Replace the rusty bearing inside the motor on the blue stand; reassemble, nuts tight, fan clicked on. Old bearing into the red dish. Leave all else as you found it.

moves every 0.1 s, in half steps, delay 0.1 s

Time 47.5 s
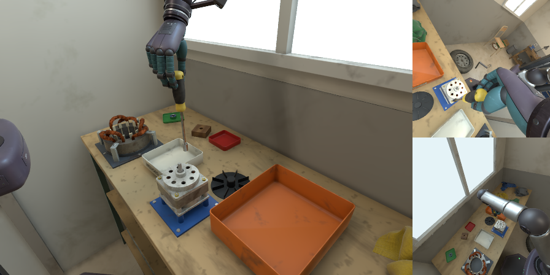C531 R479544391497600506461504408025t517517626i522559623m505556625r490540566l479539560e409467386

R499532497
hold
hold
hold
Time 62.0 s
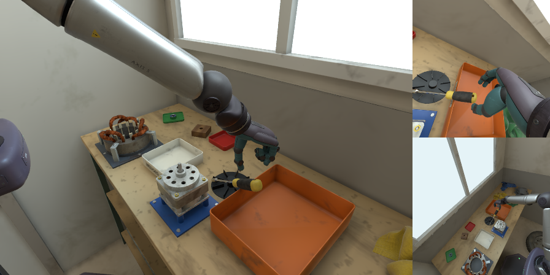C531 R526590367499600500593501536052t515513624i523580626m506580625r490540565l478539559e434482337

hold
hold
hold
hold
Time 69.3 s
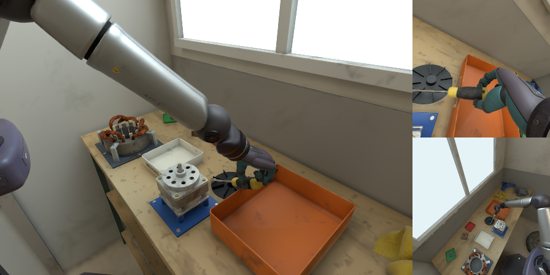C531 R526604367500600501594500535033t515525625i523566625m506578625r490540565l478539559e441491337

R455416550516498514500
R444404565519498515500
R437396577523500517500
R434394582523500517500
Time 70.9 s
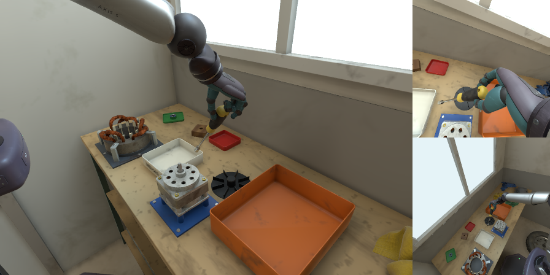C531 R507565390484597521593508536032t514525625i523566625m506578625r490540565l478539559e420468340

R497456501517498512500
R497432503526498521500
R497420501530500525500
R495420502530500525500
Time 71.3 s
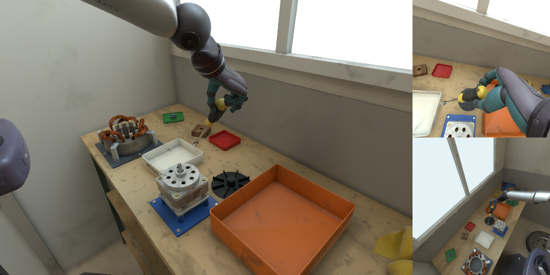C531 R507561390480594526592510537032t514525625i523566625m506578625r490540565l478539559e420468338

R495428502528500521500
R495448502519500515500
hold
hold
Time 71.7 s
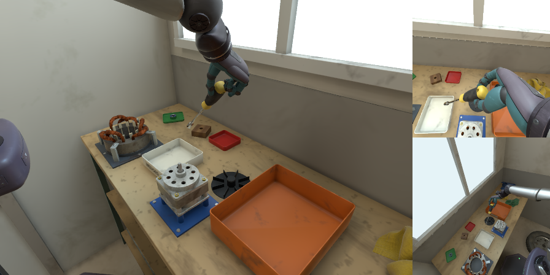C531 R506549391468586540591515539032t513525625i523566625m506578625r490540565l478539559e420469334

R497494501504500502500
hold
hold
Rt502503499m498493500
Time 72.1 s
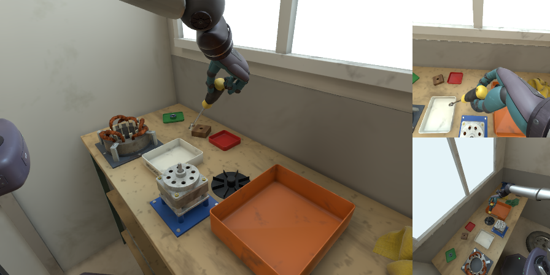C531 R506548392467585541591516539032t513525625i523566625m506578625r490540565l478539559e420469333

Rt503506498m497492501
Rt504509497m498492500
Rt505515496m499492500
Rt506521494
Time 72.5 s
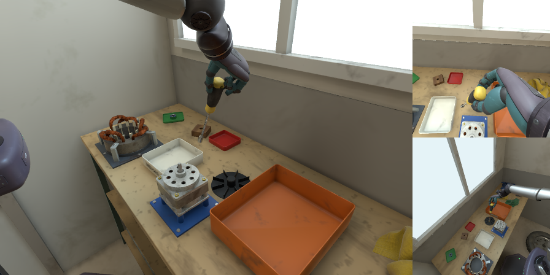C531 R506548392467585542591515539030t513522625i522563624m504570626r490540565l478539559e420469333

Rt507525494
Rt507527493
hold
hold
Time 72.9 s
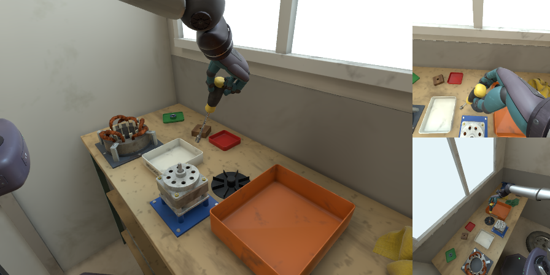C531 R506548392467585542591515539025t516528624i523569625m504566626r490540565l478539559e420469333

Rt500499500
Rt499497501m501497499
Rm501496498
Rt500506499m500499499
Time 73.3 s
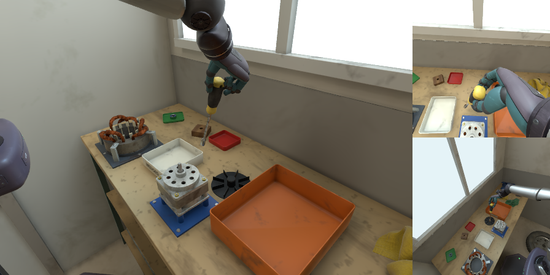C531 R506548392467585542591515539028t515520625i522562624m504564625r490540565l478539559e420469333

Rt502515498
R496496498498502499500t504522495
R496480500488514492500
R493464501474530484500
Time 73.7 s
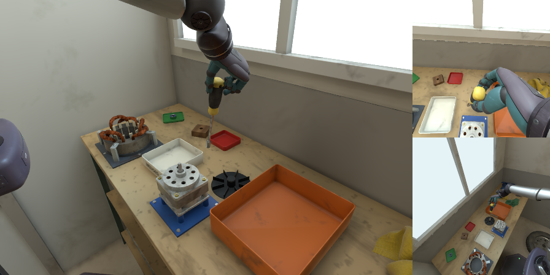C531 R506548392468585541591515539026t514523625i522563624m504564625r490540565l478539559e420469333

R488448503463548479500t501505499
R482438505455562477500t502507499m500501501
R476438504456574480500t503511498
R470448504463584485500t504517497
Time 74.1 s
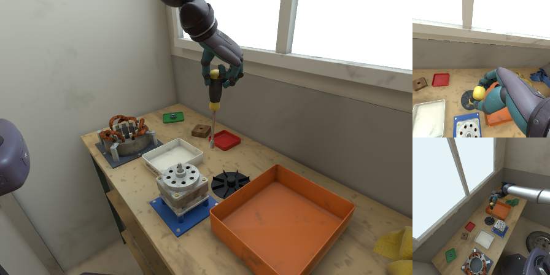C531 R506542392484594530598512514027t513522625i522563624m504565625r490540565l478539559e409461344

R462462502471594491500t505522495
R453476501478604495500t506526493
R447484500481616498500
R441490499482626501500e485508577
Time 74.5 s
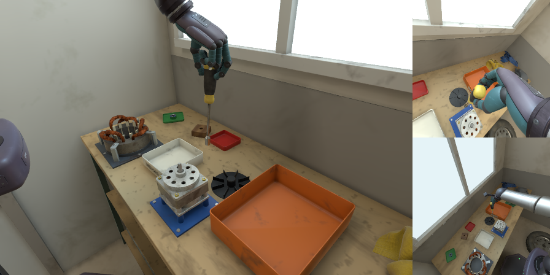C531 R500538392499598519594508466025t515526625i523567625m504566626r490540565l478539559e396454361

R438492500481632502500
R436494500482636505500
R436494500485638509500
R436496500488638512500
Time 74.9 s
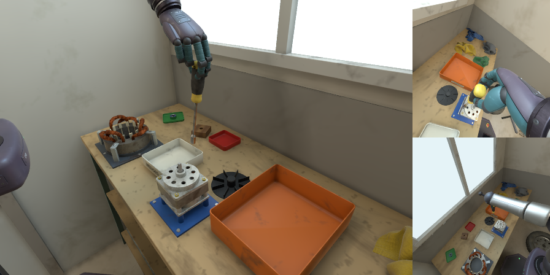C531 R492537392507599509552504415025t516527625i523568625m504566626r490540565l478539559e395456373

R436498501491634516500
R442500502493622516500
R451498502496600514500
R465498499497572512500
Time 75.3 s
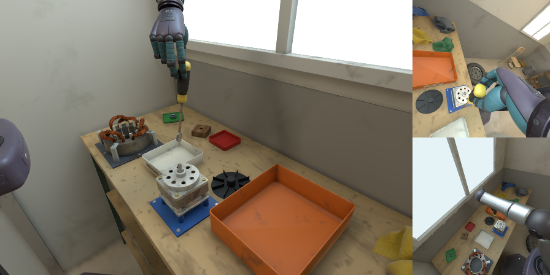C531 R484537392505600502494502400025t516527625i523568625m504566626r490540565l478539559e402463383

R477498498499544508500
hold
hold
hold
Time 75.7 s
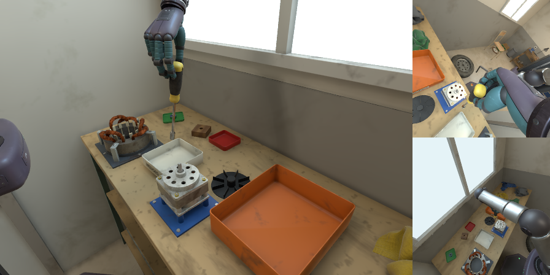C531 R479536392500600500463500407025t516527625i523568625m504566626r490540565l478539559e407466386

hold
R499500497
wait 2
R500500496
R501502494
hold
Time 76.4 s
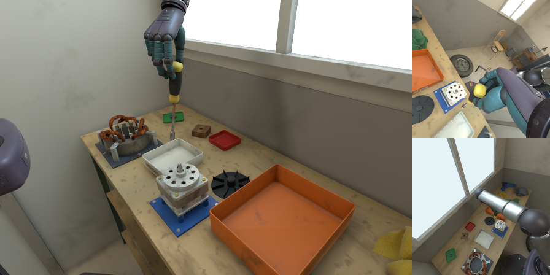C531 R479537392500600500462500407025t516527625i523568625m504566626r490540565l478539559e407467386

hold
hold
hold
R496502500496500494500
R493506501493500486500
